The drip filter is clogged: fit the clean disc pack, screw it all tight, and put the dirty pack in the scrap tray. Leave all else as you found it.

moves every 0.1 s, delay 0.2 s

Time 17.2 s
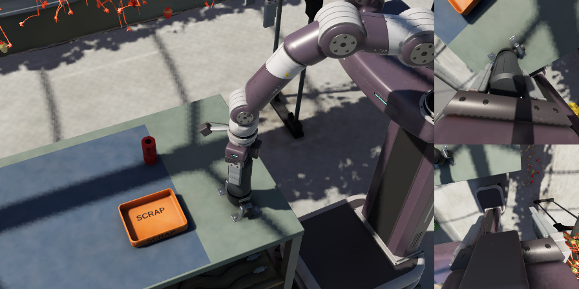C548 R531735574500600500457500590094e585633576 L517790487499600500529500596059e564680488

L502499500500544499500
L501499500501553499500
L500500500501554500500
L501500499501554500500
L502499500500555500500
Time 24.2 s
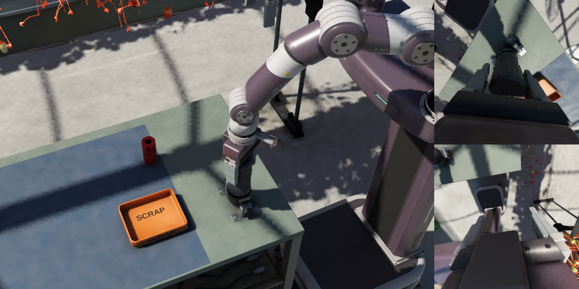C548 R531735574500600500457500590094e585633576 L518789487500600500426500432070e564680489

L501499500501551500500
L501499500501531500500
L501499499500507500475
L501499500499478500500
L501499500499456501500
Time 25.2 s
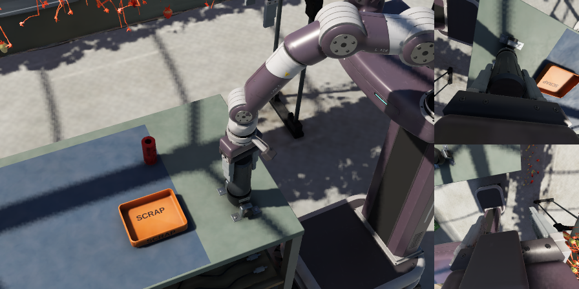C548 R531735574500600500457500590094e585633576 L517789487500600500431500428059e564680489

L504499500500446500500
L504499500499446500500
L504499500499446500500
L504499500499445499500
L504499500499445499500
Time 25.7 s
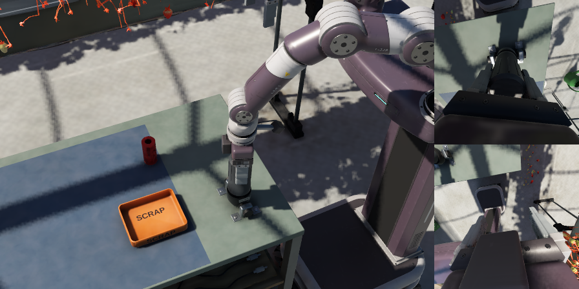C548 R531735574500600500457500590094e585633576 L517789487500600500527500404059e564680488

Re499501500 L504499500499445499500e497498500
L504499500499445499500
L504498500499446499500
L504497500499446499500
L504496500499446499500
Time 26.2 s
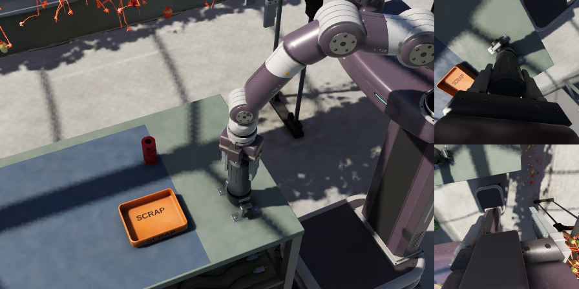C548 R531735574500600500457500590094e585634576 L517789487499600501597501475059e564680488

L504495500499446499500
L504495500499446499500
L504494500499445499500
L504494500500445499500
L504494500500449499500
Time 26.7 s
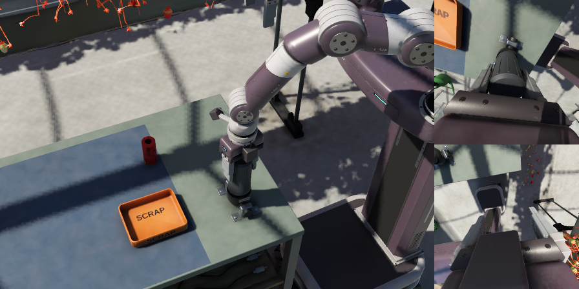C548 R531735574500600500457500590094e585634576 L517789487499600500578501562059e564679488

L504494500500468499500
hold
hold
L503498500500500499500
hold
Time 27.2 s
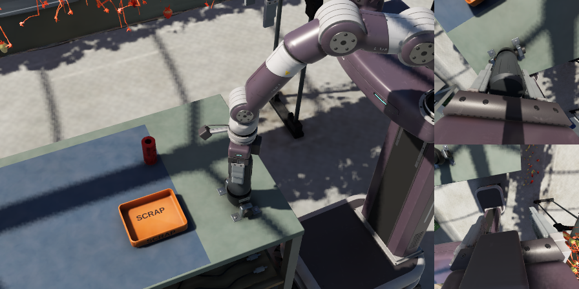C548 R531735574500600500457500590094e585633576 L518788487499600500519500598059e564679489

L500500499
hold
hold
L501481500
L501463500
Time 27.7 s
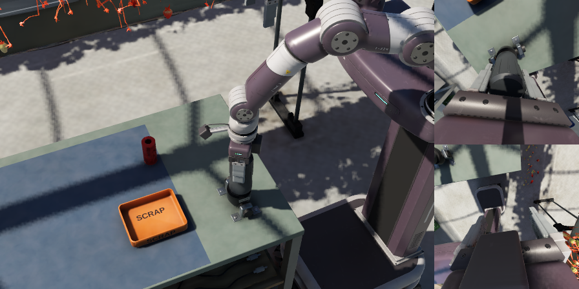C548 R531735574500600500457500590094e585634576 L518788487500600500519500598059e564679488

L501453500
L501450499
L503449498
L506452495500498500500
L518464485500496500500
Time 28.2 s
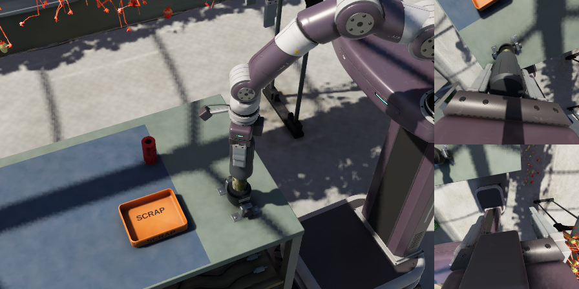C548 R531735574500600500457500590094e585634576 L518769487499600500519500598059e570667489

R501500497500502500500 L530479475500493499500
R499506484500510500500 L537491469500491499500
R497512469501520500500 L539499467500490499500
R495516459501527500500 L540502467500490499500
R493519455500531501500 L540503468500489500500
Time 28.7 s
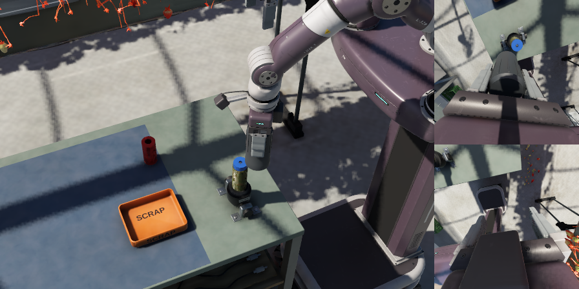C548 R530736572500600500463500593094e583634576 L529754478499600500510500600059e583653484

R493520453499534501500 L540503468499488500500
R494520452499536501500 L540502468499487499500
R494520453499537501500 L540502468500486499500
R493520453499538501500 L539502469500486499500
R493520452499539501500 L534502473499487499500
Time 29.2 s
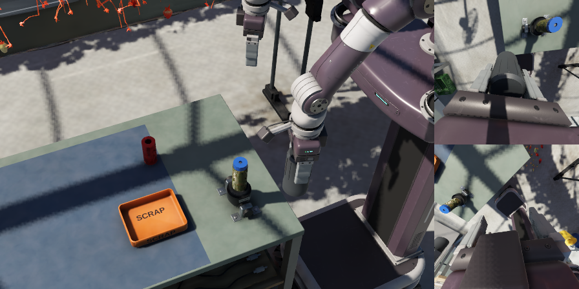C548 R526748545500600501529499596094e567640563 L552756458499600501485499599059e596647474

R493520452499540501500 L526502479499490499500
R493521453499541501500 L515500488499494500500
R493521453499542501500
R493520454498542501500
R492520453498544501500 L501499501
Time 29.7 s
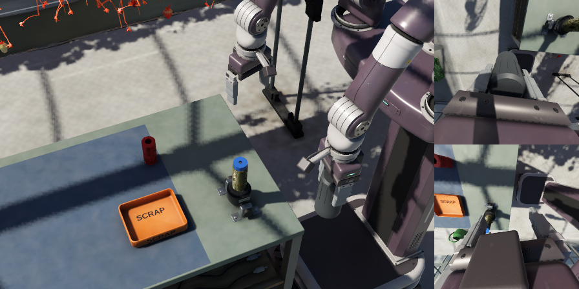C548 R523758521500600502583499556094e559649549 L565757447499600500468499595059e602645470

R492520453499544501500
R493520454499543501500
R494517461499537501500 L501499501
R496512472499528501500
R498506486499516501500
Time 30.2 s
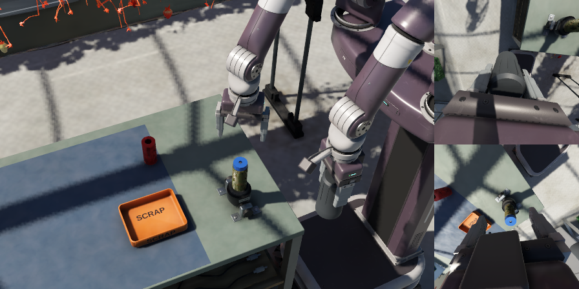C548 R519770495501600501598500478094e552664532 L566757447499600500467500595059e602645470

hold
hold
R501499501
hold
hold
